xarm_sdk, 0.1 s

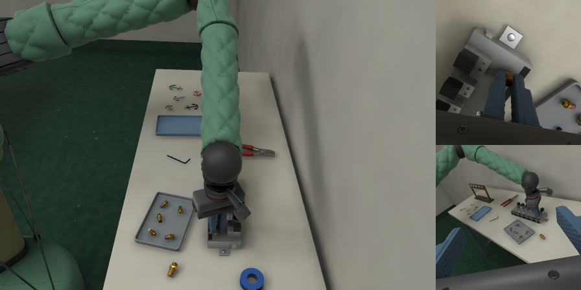R 648 -92 1227, -5 98 -19, 100 3 -9, 110. L 707 404 851, 0 0 -100, -42 -91 0, 9. Camera 1085 -32 1563, -52 58 -62, 72 69 5
right.set_servo_cartesian([648.2, -91.9, 1227.2, -155.0, -77.9, 67.4])
right.set_gripper_position(850)
left.set_servo_cartesian([707.0, 404.4, 850.8, 179.8, 0.0, -24.9])
left.set_gripper_position(67)

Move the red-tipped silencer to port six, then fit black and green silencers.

right.set_servo_cartesian([648.4, -91.8, 1227.0, -154.8, -77.9, 67.3])
left.set_servo_cartesian([707.9, 405.1, 848.1, 179.9, -0.1, -25.4])
left.set_gripper_position(0)
